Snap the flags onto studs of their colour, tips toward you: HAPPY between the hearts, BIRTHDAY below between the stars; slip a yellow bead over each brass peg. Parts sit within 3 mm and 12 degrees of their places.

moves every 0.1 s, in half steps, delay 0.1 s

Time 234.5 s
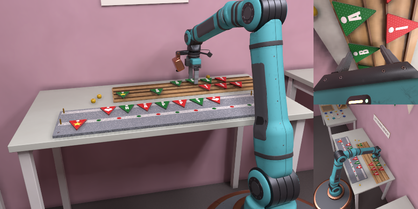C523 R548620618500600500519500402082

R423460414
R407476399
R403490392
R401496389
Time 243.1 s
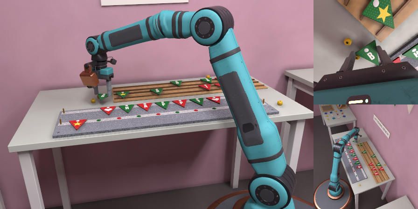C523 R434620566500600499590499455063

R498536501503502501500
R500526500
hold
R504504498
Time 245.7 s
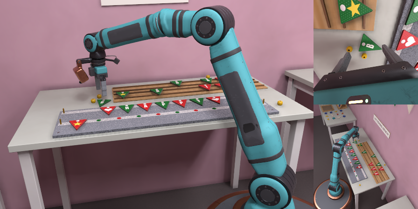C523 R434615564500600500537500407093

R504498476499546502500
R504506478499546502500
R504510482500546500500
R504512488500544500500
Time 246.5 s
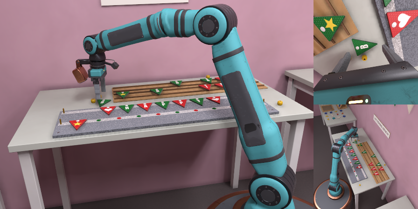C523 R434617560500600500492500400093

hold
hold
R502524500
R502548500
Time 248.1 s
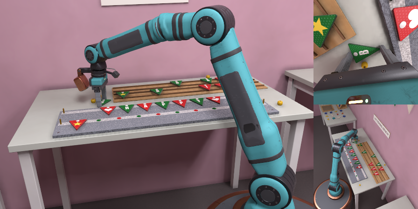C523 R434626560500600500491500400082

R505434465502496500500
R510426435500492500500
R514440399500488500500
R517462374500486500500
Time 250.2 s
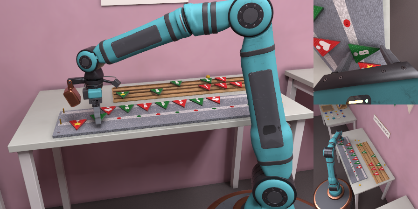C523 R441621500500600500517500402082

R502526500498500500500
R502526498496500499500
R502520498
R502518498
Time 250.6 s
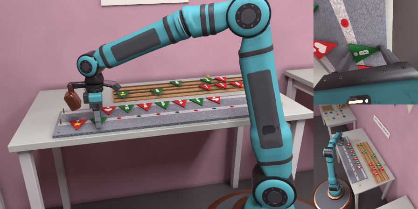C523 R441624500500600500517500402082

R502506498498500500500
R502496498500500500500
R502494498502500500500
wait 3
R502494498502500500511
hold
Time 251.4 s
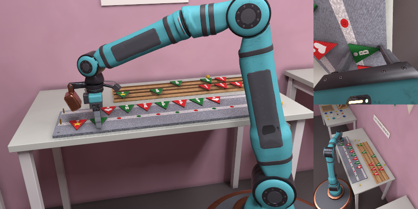C523 R441624500500600499517499402082

hold
R502496500
R502494500
R504478501
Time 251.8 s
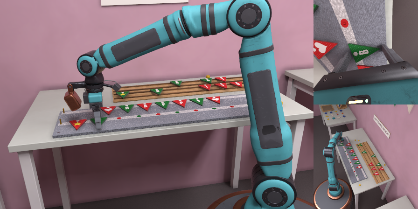C523 R441623500500600500517500402093

R509458506
R534446524
R563446546
R590460567500502500500
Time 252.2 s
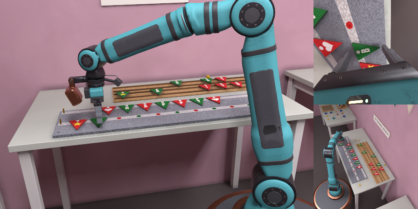C523 R443618502500600500517500402093

R604476577
R609490584500502500500
R614496584
R613496586
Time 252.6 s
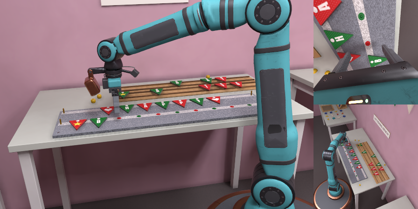C523 R462614517500600500516500401093

R616496586
R616498586
R616498586500502500500
R616498586
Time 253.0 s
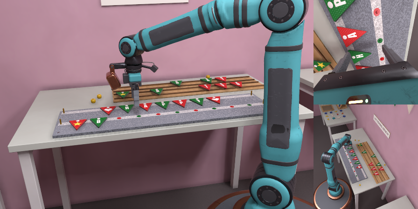C523 R478614529499600500516500401093

R616498586
R616498587502502498500
R614498586
R614498586
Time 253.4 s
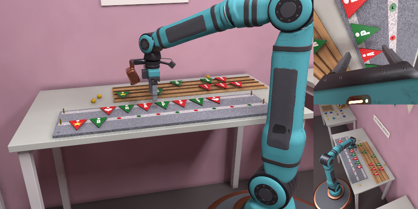C523 R499614545499600500515500401093

R615498586
R615498586
R614498588500502498500
R614498588
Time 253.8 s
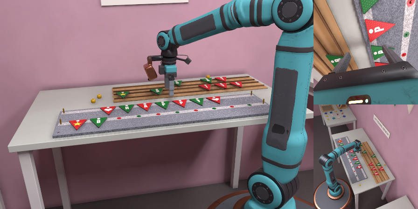C523 R515614558499600500515500401093

R615498587
R615498587
R615498587
R615498587502502498500
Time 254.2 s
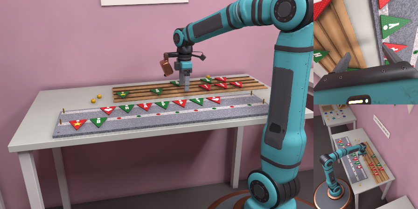C523 R533614572499600499514499401093

R615498587
R613500586
R610502583
R594508571
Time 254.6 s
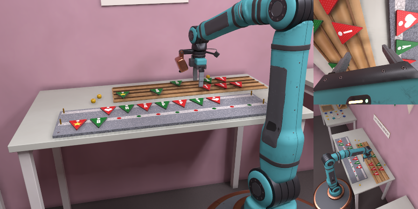C523 R552614586499600500513500401093

R572512554500502498500
R542510532
R520506517
hold
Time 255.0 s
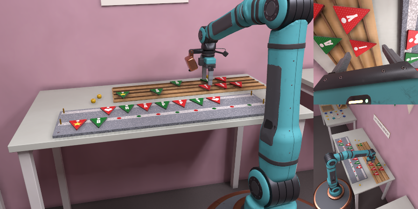C523 R563616595500600500512500401093

R502498500
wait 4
R498498498
hold
hold
hold
R500516498
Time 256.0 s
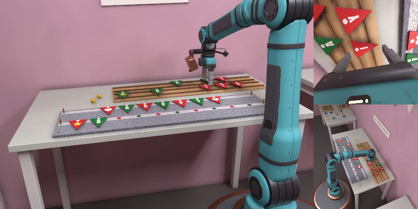C523 R563616595500600500512500401093

R500534498500498500500
R500542498
R500538500
R500524498
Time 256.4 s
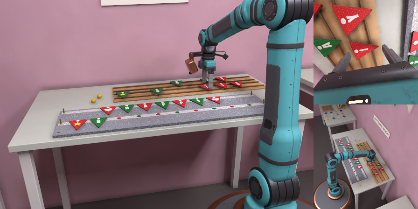C523 R563621595500600500513500401093

hold
hold
R500498498502500502460
R500498498502500502460
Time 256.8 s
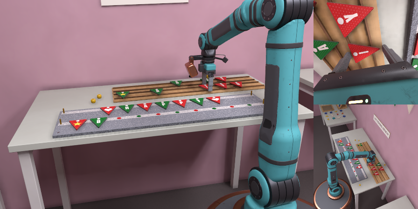C523 R563624595500600500513500401093

R500498498500500500460
R500498498500500500490
R500494500500500500490
R498478498500500500490
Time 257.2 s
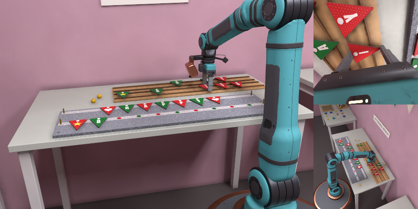C523 R563624595500600500513500401082

R493458491
R468446470
R439446444
R412460420
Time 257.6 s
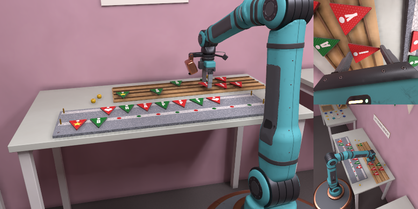C523 R562619594500600500513500401082

R399476406
R392490401500498500500
R390496399
R388498398500498502500
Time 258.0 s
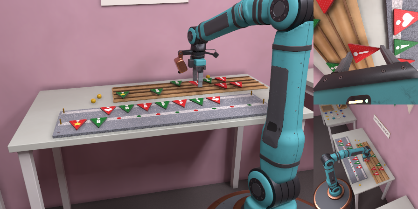C523 R546614580501600500513500401082

R389498398
R389498398
R389498398498498502500
R389498398
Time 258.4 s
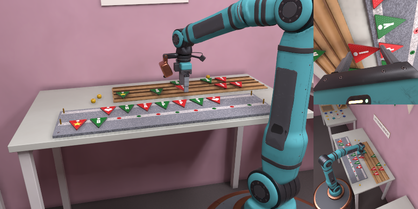C523 R526614562500600501514501401082

R387500397
R388500397
R388500396500498502500
R388498398
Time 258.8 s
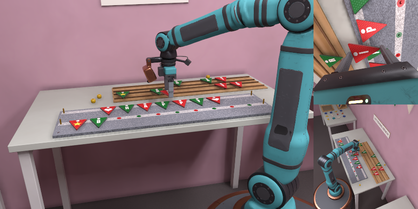C523 R510614548501600500515500401082

R388498398
R388498398
R389498397
R389498397498498502500
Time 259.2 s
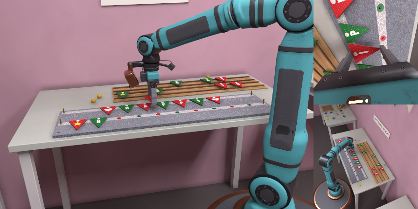C523 R489614529500600501516501401082

R388500399
R391502399
R394508404
R416520421
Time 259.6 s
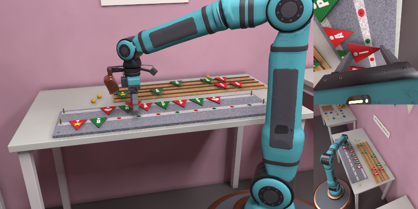C523 R471614513500600500516500401082

R441528443500498500500
R467524468
hold
R497504495500500502500
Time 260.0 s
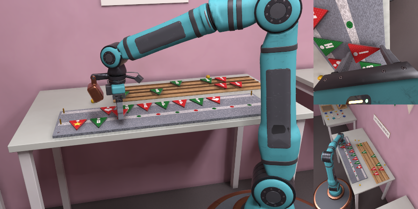C523 R461618504501600500517500402082

hold
hold
hold
hold
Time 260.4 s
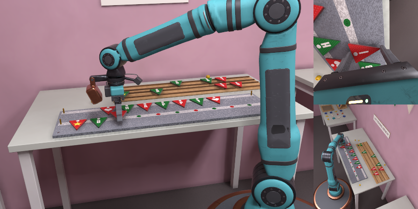C523 R461619504500600500517500402082

hold
hold
R504496501
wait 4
R500510498
R500522498
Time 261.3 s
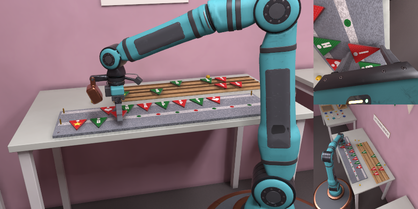C523 R461619504500600500517500402082

R500528498
R502526500
R502526500498500500500
R502526498496500499500
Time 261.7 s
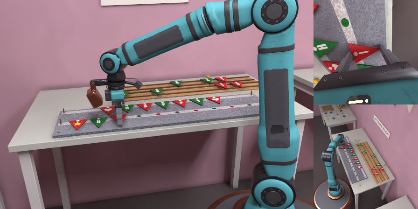C523 R461623504500600500517500402082

R502522498
R502520498
R502508500498500500500
R502498500500500500500
R502494500
hold
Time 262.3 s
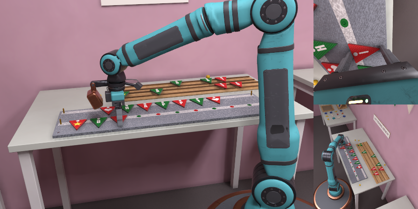C523 R461624504500600500517500401082

R502494498502500500500
hold
hold
hold
R502494500502500500511
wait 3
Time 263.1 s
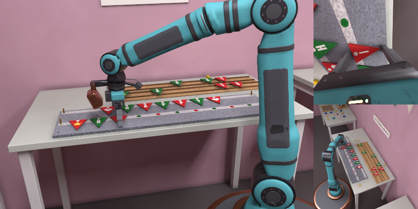C523 R461623504500600500517500401093

R502488500
R504468501
R513450520
R529442554
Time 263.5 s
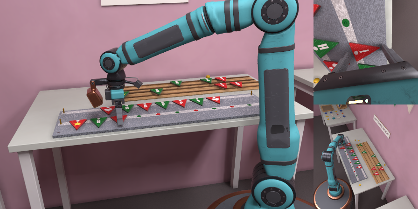C523 R461620505500600500517500402093

R545452591
R559470616
R565486627
R567494631
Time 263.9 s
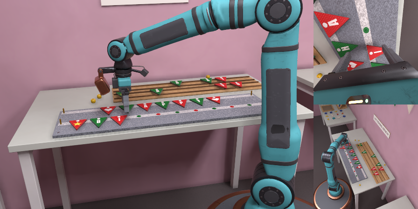C523 R468614519500600500517500401093

R568496632
R568498634
R568498634
R568498634
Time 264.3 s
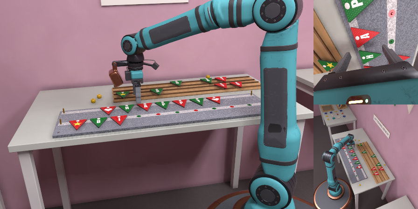C523 R480614543500600500517500401093

R568498634
R570498634
R568498634
R568502634
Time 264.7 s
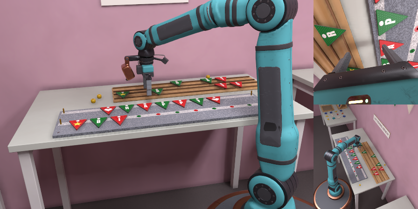C523 R490614565500600500517500401093

R560504620
R550510598
R535512567
R520508536
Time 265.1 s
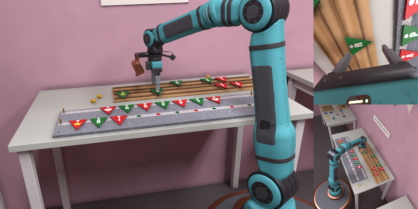C523 R498615581500600500517500401093

R510504514500498500500
hold
hold
hold
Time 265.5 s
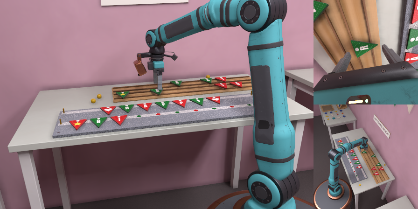C523 R500616584500600500518500402093

R502516500
R502532500
R502542498
R500536498
R500522498
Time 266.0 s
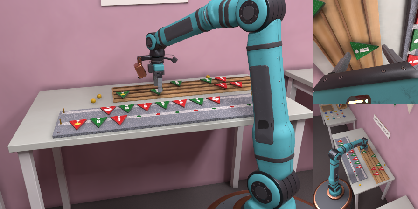C523 R500621584500600500518500402093

hold
hold
R502498498500500500460
R502498498500500500460
